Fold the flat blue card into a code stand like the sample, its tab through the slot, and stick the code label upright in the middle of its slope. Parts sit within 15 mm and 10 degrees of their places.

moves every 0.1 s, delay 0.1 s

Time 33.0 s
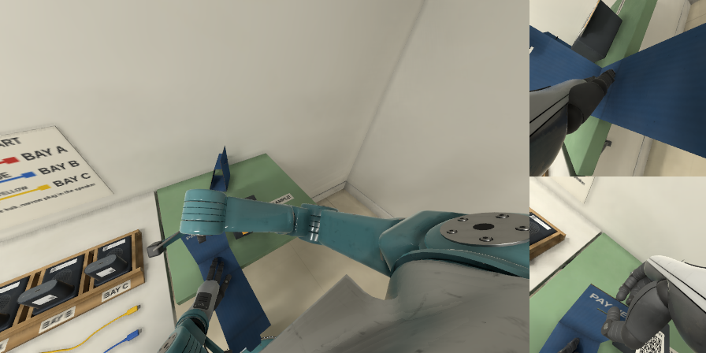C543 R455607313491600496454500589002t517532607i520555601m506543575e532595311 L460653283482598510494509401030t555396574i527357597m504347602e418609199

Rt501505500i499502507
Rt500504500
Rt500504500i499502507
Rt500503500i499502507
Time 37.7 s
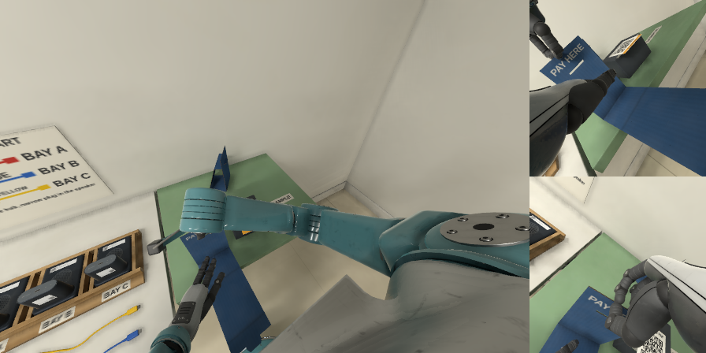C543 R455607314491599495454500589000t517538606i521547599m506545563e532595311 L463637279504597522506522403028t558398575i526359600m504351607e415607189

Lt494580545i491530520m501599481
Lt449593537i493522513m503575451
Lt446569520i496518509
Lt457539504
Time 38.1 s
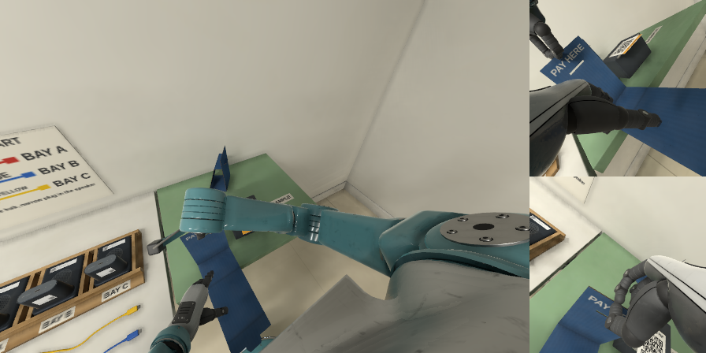C543 R455607314491599495454500589000t517538606i521547599m506545563e532595311 L462637279504597522506522403050t547485625i516388621m505453587e415607189

Rt502513492i500497503 Lt481517497m500502493
Rt502512492i500498503 Lt491507498i500502501
Rt502513492 Lm500500499
Rt502512492
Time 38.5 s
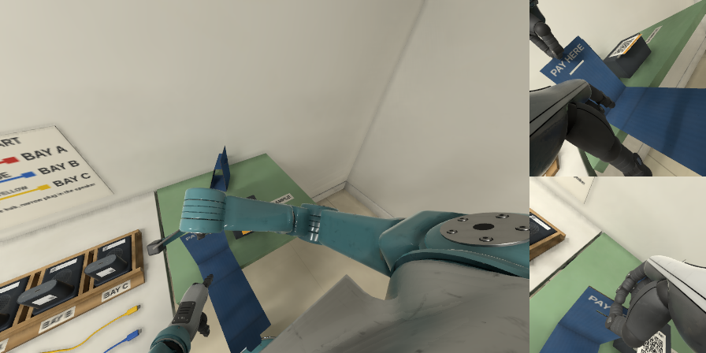C543 R455607314491599495454500589000t517539605i521547598m506545563e532595311 L462637279504597522506522403071t517511623i515394624m506457574e415607189

Rt502513493i499499506 L500500499501502499500t499495501i500504501
L501499495504507497500t499489501i500510502
L501497491507511495500t499489501i500511501
L501497489508514494500t500488500i500513500
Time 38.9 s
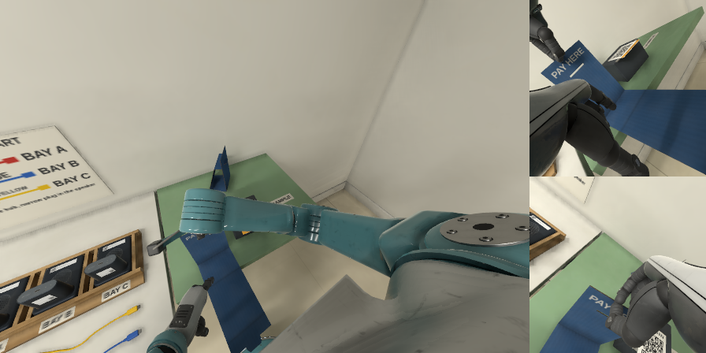C543 R455607314491599495454500589000t517539606i521546597m506545563e532595311 L463636278508596525500525403061t515505624i515401625m506456575e412606187

R500511500 L502497488509515492500t500489500i500512500
L504498486509514491500t500488500i500513500
Ri499498506 L505501483508512489500t500497500i500503500
L507504481508510486500t501489500i501511500m500500498
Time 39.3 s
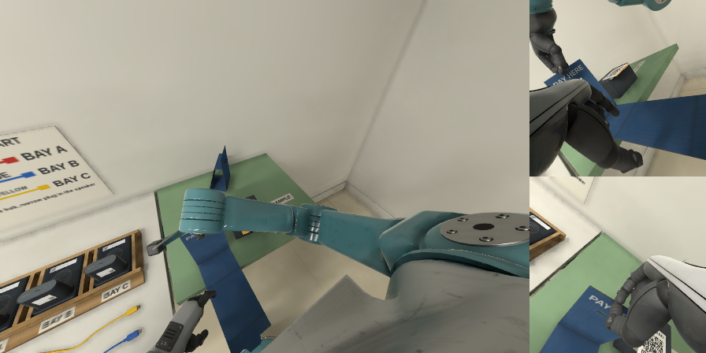C543 R455607314491600495454500589000t517539606i521546597m506545563e532595311 L465635272525591534484538409040t515491624i515417625m506456575e403598179

L508508480508508485500t500498500i500503500m500500499
L510512480507508485500t500497500
R501510500 L513518482507508486500t500497500i500504500
L515525487506507487500t500488498i501513498m500500498
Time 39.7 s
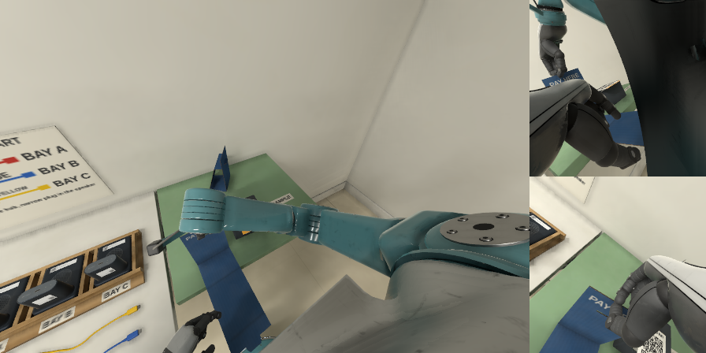C543 R455607314491600495454500589000t517538606i521546598m506545563e532595311 L470638264547579539483551416034t515487625i515421625m506456573e402593169

Rt502515491i499498505 L517527493504506489500t500499500i500499500m500500501
L516522502
L516514509
R500510500t503515491 L516506512500500500500
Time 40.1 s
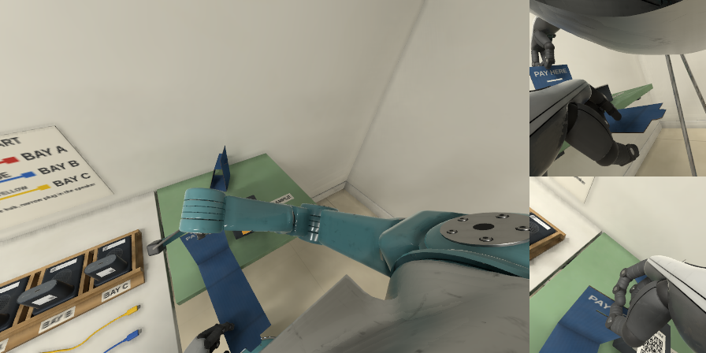C543 R455607314491600495454500589000t517539607i520544597m506545563e532595311 L477648262559571539484558420030t515484624i515422625m506456574e410598169

Ri501500507 L514502510
L508501506
hold
hold
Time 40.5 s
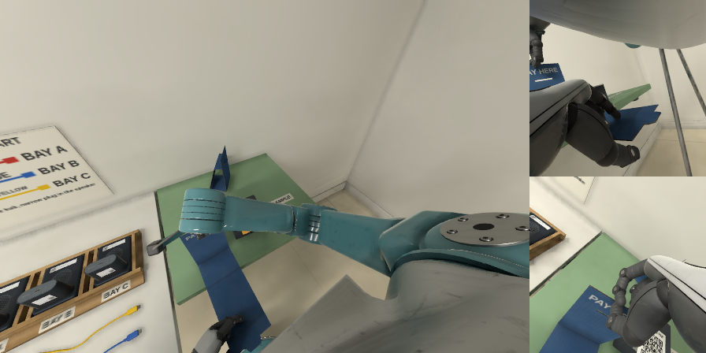C543 R455607313492600495454500589000t516539607i520544597m506545563e532595311 L482649265559571539484558420032t515485625i515421625m506456574e413602172

Rt503515490i501500506
L499499500t500498500i500502500
L498492500502500497500t500495500i500505500
Ri500499506 L497484499503500493500
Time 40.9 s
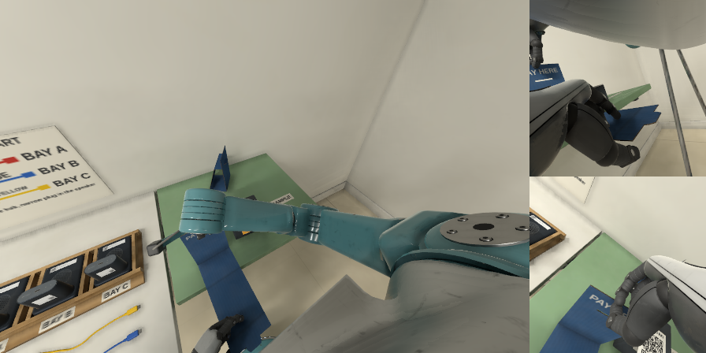C543 R455607313491600495454500589000t517539607i522544597m506545563e532595311 L482648265559570539484558420031t515485625i515421625m506456574e413602172

L497478499504499490500t500495500i500505500
L497475499505499489500t500496500i500505500
L496475499505499489500t500496500i500505500
L495475500505499489500t500496500i500505500e503497491
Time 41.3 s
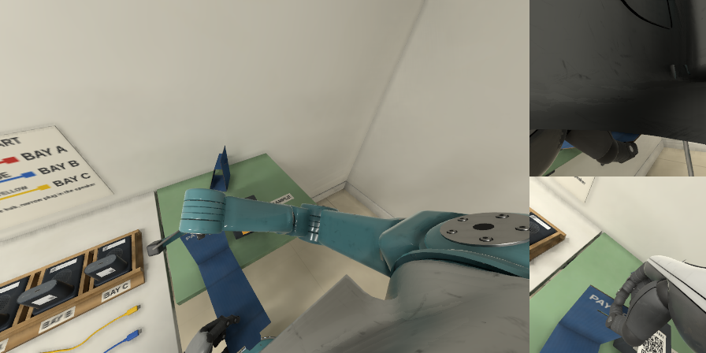C543 R455607313491600495454500589000t517539607i522543597m506545563e532595311 L481638264568559544493565424023t515479625i515428625m506456574e413600169

L494475502505499489500t500495500i500505500e504499493
L495475502505499488500t500495500i500505500
L494476504505499488500t500495500i500505500
L493477505506499488500t500495500i500505500
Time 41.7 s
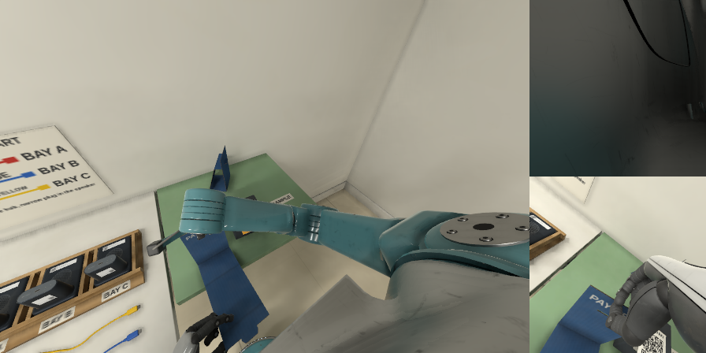C543 R455607313491600495454500589000t517539607i522543597m506545563e532595311 L479627265576544549506570429015t515474625i515433625m506456574e414600166

L491477506506499487500t500495500i500505500
L491477506506499486500t499495500i500505500
L491479507507499485500t500495500i501505500
L491481507507499484500t500494500i501505500
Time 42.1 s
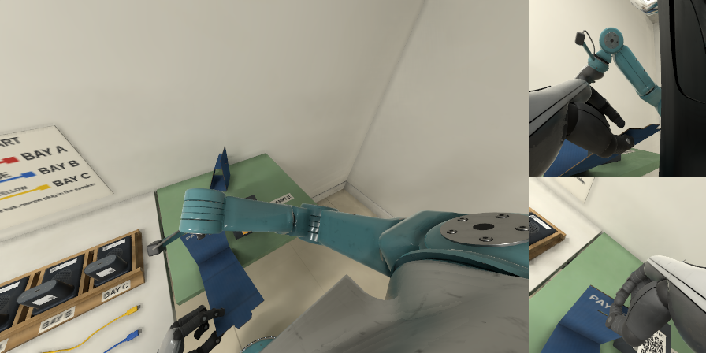C543 R455607313491600495454500589000t517539607i522543597m506545563e532595311 L475616267581524553520573435006t515469625i515439626m506456574e415600166

Rt503518490i500497505 L491483507507499485500t500494500i500506500
L492484507506499486500t500494500i500505500
Rt503518489 L495490505504499491500t500494500i500506500
Rt503519488i500496504 Lt500494499i501505499
